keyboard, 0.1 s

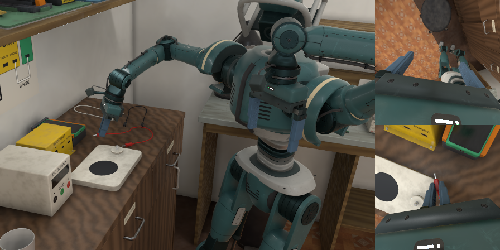R -274 647 1272, -31 94 -12, -35 0 94, 10. L 199 363 744, 0 100 0, -55 0 84, 110. Base. Camera 713, 2 43 90, 100 -6 0

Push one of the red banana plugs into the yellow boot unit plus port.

R> a11 r5 s18 e4 x10
